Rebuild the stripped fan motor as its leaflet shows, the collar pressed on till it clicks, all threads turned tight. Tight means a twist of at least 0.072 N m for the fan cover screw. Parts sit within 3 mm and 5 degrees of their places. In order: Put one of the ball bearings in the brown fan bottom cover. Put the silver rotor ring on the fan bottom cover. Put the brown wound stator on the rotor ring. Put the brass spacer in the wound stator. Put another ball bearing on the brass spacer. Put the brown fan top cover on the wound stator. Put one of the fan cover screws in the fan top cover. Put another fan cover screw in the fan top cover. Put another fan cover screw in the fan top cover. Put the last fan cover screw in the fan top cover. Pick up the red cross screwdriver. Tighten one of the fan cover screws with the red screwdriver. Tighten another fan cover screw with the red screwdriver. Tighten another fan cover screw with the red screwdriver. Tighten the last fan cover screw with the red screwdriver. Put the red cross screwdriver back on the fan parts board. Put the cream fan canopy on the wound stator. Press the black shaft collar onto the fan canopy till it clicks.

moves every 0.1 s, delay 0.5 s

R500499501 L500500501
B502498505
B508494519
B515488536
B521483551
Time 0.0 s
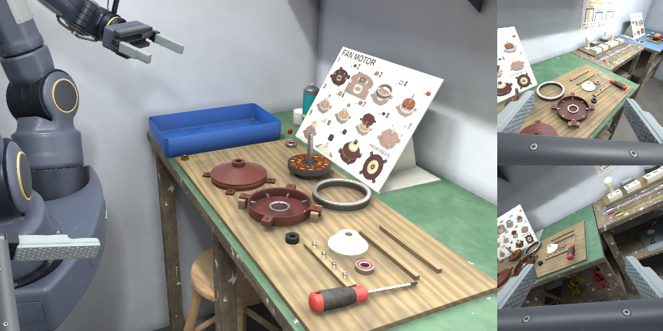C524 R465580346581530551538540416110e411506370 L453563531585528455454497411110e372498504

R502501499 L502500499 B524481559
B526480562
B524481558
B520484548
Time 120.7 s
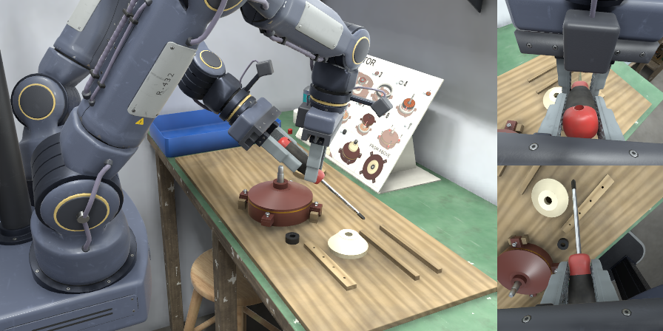C524 R524601456486599505466500406027e485511400 L520596458574561473466500406033e440513525

hold
hold
R499499500500500500525
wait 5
R499495500
R500487500
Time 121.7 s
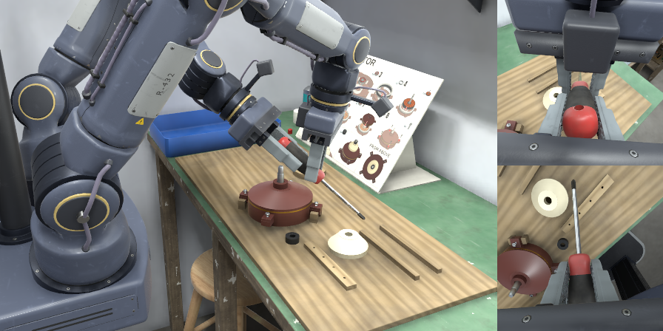C524 R524601456486599505466500406027e485511400 L520596458574562473466500406033e440513525

R503477497500500498500
R507468493500499496500
R511474484498496491500 L497497502497497503500
R515489473496493485500 L494495506491491509500
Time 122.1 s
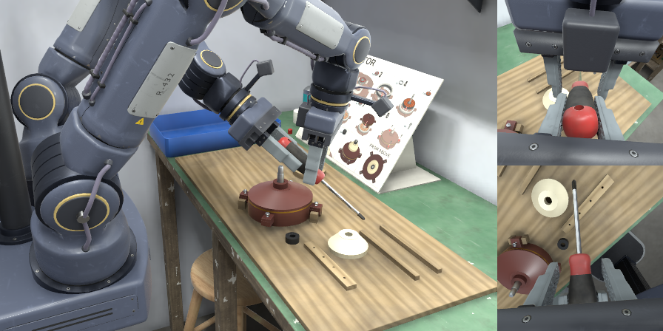C524 R525601456486599505466500406052e485511400 L520596458574562473465500406033e440513525

R517501466495491480500 L492492509487484514500
R518505464495491478500 L491490510484480517500
R518506465495491478500 L491490512483476519500
R518506466495491478500 L491490514481472522500
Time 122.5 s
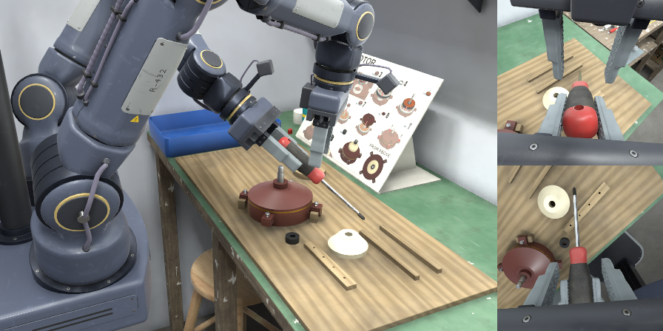C524 R527591454490599505467501406052e481509398 L520596458574562473466499406033e440513525

R514503473496492482500 L489492513481470523500
R509502480497495487500 L489492514482466523500
R505501488498497492500 L490493514484463523500
L491494514486461523500
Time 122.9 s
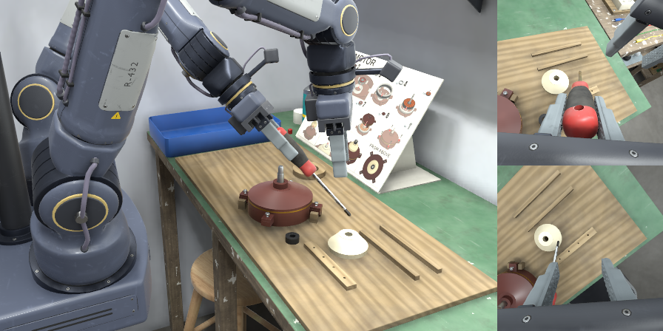C524 R535591439520598498480502402052e471505392 L517593462566572477493475403033e435510525

L491496514489460521500
L491497514491459520500
L492499513493460519500
L493501513495460518500
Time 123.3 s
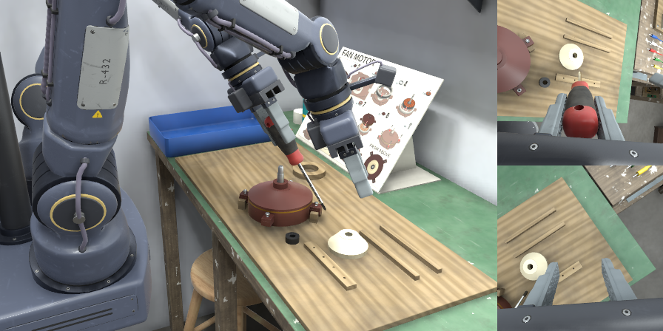C524 R541593429542591497490501400052e463503388 L513589468548586483549457424033e432510529

L494502512498463516500
L494502511500466513500
L495503510501469511500
L495503508502473510500
